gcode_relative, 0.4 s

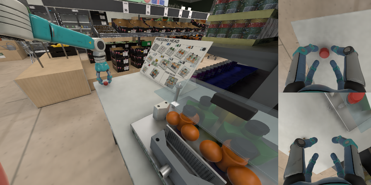R 323 -330 1015, -1 1 -100, 92 -40 -1, 53, tips 0 -33 123, 34 0 124, 0 33 123, -34 0 123. L 519 515 852, 1 -1 -100, 99 15 1, 48, tips 0 31 123, 30 0 123, 0 -31 123, -31 0 123. Base. Head 30 34. Camera 153 44 1131, 72 41 -56, 50 -87 0

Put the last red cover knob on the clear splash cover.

T1 G91 G1 X0.0 Y0.0 Z0.0 A0.0 B0.0 C0.0 S53.5
T2 G91 G1 X0.3 Y-0.4 Z-13.3 A0.0 B0.0 C0.0 S47.8
